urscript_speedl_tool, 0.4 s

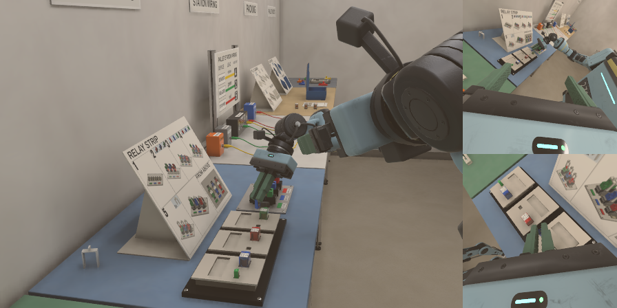R 56 424 1073, -46 73 -51, -74 0 67, 8. L 138 116 506, -11 34 94, 93 -29 21, 110. Base. Camera 542, -1 28 96, 100 3 0

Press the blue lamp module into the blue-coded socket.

speedl(in_tool([-0.114, 0.091, -0.108, -0.49, -0.01, 0.53]), a=5) # right
rq_move(255) # right
speedl(in_tool([0.000, 0.000, 0.000, 0.00, 0.00, 0.00]), a=5) # left
rq_move(0) # left
set_base([0.000, 0.000, 0.000])
